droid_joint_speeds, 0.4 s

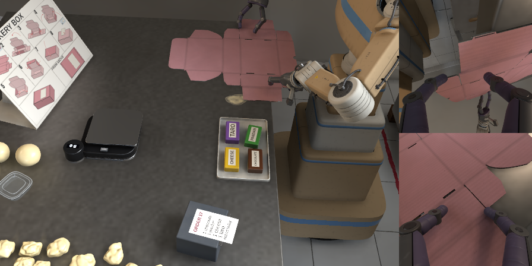R joints 34 57 -51 98 -47 -1 151, 409 -247 21, 31 59 -74, 77 -62 -17, 61, tips 0 -38 146, 0 39 146. L joints 54 53 -96 123 -24 -23 -56, 295 115 20, 22 -63 -74, 96 1 28, 61, tips 0 39 146, 0 -39 147. Torso joints 495. Base. Camera 538 1418 1114, 3 -69 -72, -100 -5 2

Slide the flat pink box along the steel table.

[0.12, 0.03, 0.07, -0.10, -0.14, 0.19, 0.06, 0.67, 0.000, 0.026, -0.004, 0.000, -0.029, -0.005, -0.24, 0.36, -0.04, 0.31, 0.45, -0.04, -0.92, 0.68, 0.000, -0.032, -0.002, 0.000, 0.047, -0.007, 0.000, 0.000, 0.000, 0.000]
